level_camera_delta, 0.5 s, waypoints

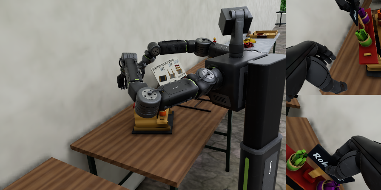R -59 429 1376, -2 100 0, -100 -2 6, 0, tips 13 30 104, 17 43 106, 4 42 104, -11 41 103, -23 40 92. L -117 418 1190, 0 100 0, 44 0 -90, 54, tips 13 -6 105, 18 -73 106, 4 -72 105, -10 -73 102, -23 -75 92. Base. Camera 728, -3 36 93, 100 9 0

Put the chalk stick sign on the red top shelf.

R500503500t501509497i500498498m500498499r500499499l500500501 L500500500500500500501t500500500i500500500m500500500r500500500l500500500 B500500500
